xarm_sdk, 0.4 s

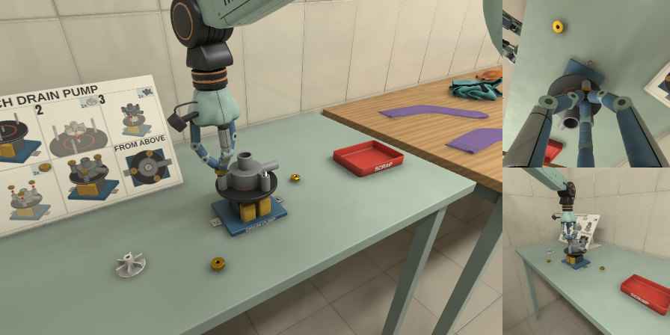R 444 337 149, 0 0 -100, 93 36 0, 6, tips 0 -12 146, 9 6 146, -10 4 146. Camera -51 311 422, 86 -6 -51, -10 -99 -5
arm.set_servo_cartesian([444.0, 336.8, 149.2, 179.9, 0.2, 111.4])
arm.set_gripper_position(38)
arm.move_thumb(0.0, -11.9, 146.5)
arm.move_index(8.9, 5.9, 146.0)
arm.move_middle(-10.1, 4.1, 146.0)

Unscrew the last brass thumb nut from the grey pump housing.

arm.set_servo_cartesian([444.5, 337.8, 143.2, 180.7, -0.2, 167.2])
arm.set_gripper_position(73)
arm.move_thumb(0.0, -12.4, 147.1)
arm.move_index(14.0, 5.7, 148.9)
arm.move_middle(-11.0, 11.0, 149.0)
